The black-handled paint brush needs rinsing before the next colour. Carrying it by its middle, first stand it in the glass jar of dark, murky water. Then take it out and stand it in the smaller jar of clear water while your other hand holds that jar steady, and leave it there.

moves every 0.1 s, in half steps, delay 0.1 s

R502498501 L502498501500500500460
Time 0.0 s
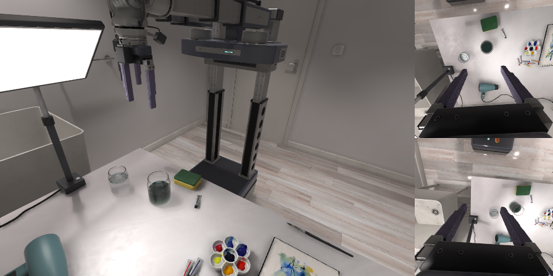C528 R427544443500600500582500443080e437481466 L454544382500600500582500443080e468481402

R500498500496498500500 L517498496500494500460
R499498497490494501500 L541498490502486501460
R498496496483488504500 L569498483502478501500
R497494493479484504500 L591498478502470501460
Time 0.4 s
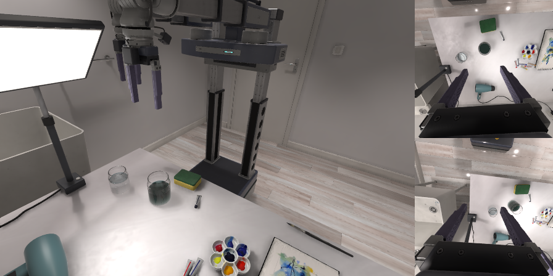C528 R427543442499600493585497447080e438481469 L462544379500600501587501451068e476481400

R497492493476484504500 L603498474503466499466
R497490493476484504500 L602498471503466499500
R497488493476482504500 L599498472503466499500
R496484491476482504500 L603498474503466499500
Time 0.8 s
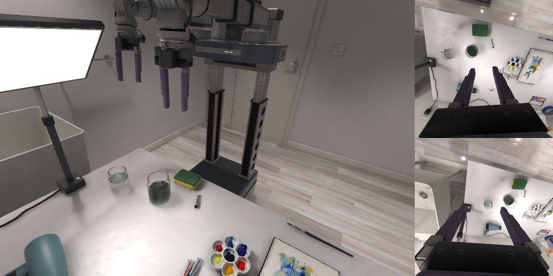C528 R426542440498597476591492460080e438481478 L484544373499600503597502476034e495481394

R498482492476484504500 L601498473503466499500
R497480493476484504500 L604498472502466501500
R497478493476482504500 L601498473503466502500
R497476493476482504500 L600498474504466500500
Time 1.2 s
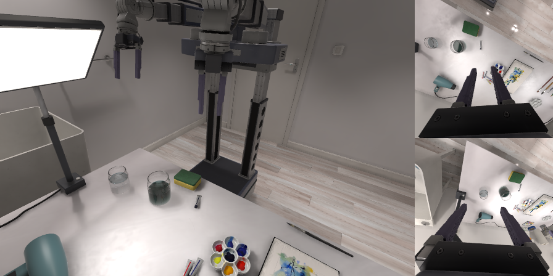C528 R425538438500591459596489474080e437481486 L506543367497600505600503501034e516481388

R495474492476484504500 L601498473503466499500
R495472492476484504500 L602498471503466499500
R497468493476482504500 L601496473503468499500
R497466493475482503500 L602496471503466499500
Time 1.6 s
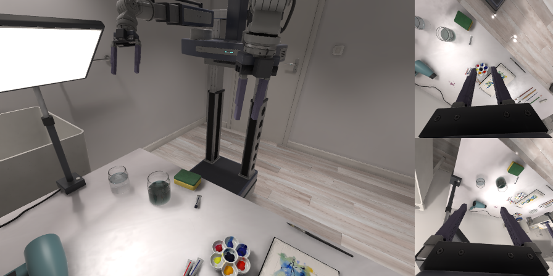C528 R424532436503582444599488489080e435481493 L529543360495600507596503526034e536481381

R497466493476484504500 L601498473503466499500
R495466492476484504500 L601498473503466499500
R495464492476482504500 L601498473504466500500
R495462492476482504500 L601496473503466502500
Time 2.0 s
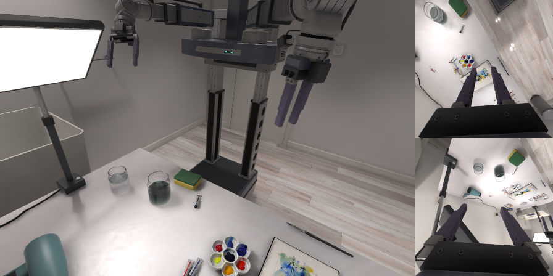C528 R424527434508573432599490501080e433481497 L548543355494600507588502547034e550481376

R497460493475484503500 L601496473502466501500
R497458493475484503500 L601496473503468499500
R497458493476482504500 L598496473503468499500
R495458492476482504500 L599496472503466499500
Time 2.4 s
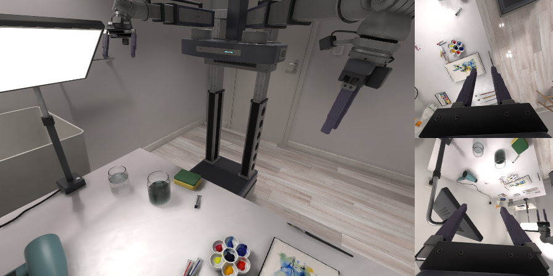C528 R423517432517558420598495518080e428481502 L573543348490599508571501570034e576481368

R497462493479486504500 L587496476503470499500
R498470496485488502500 L567496482503478499500
R498480499490492501500 L540496492502486501500
L514496497
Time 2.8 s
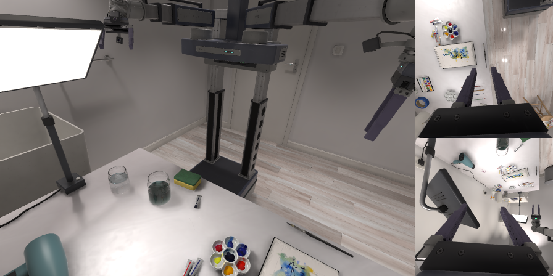C528 R423511431523549416596500527080e424481503 L588543343488599508558500582034e591481363

hold
hold
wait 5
L499498502
R498502503 L499502502
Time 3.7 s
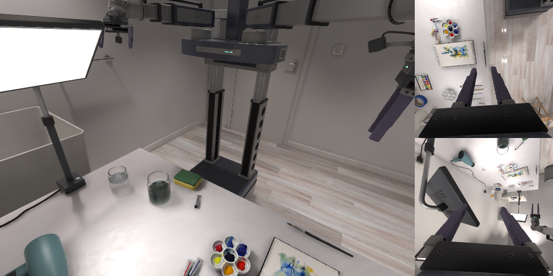C528 R423511431523548416596500527080e424481503 L588543343488599508557500582034e591481363

R498510503e499512502 L499510502e499512502
R499518502e500520500 L499518502e499520502
R499526502e500528500 L499524502e499528502
R499532502e500534500 L499532502e499534502
